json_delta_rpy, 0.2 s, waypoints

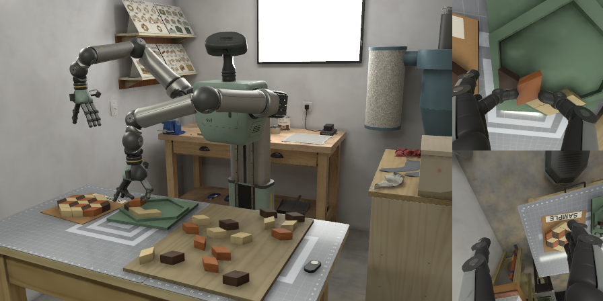R 445 -534 1273, 0 0 -100, 0 100 0, 126, tips 0 -75 145, 23 74 147, 0 74 147, -23 74 147. L 555 -93 1020, 0 0 -100, -24 97 0, 29, tips 0 25 129, 23 -84 141, 0 -21 131, -23 -87 141. Base. Camera 1565 1071 1570, -79 -57 -23, -58 81 -2

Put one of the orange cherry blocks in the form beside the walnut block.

{"right": {"position": {"x": -0.2, "y": 0.1, "z": 0.1}, "rotation": {"roll": -0.1, "pitch": 0.0, "yaw": 0.0}}, "left": {"position": {"x": 1.9, "y": 0.0, "z": -7.9}, "grip": 0.11, "thumb": {"thumb_x": 0.0, "thumb_y": -3.7, "thumb_z": -1.5}, "index": {"index_x": 0.0, "index_y": -0.1, "index_z": -0.1}, "middle": {"middle_x": 0.0, "middle_y": 5.7, "middle_z": -2.6}, "ring": {"ring_x": 0.0, "ring_y": 0.1, "ring_z": 0.1}}, "base": {"forward": 0.0, "left": -0.1, "turn_left": 0.0}}
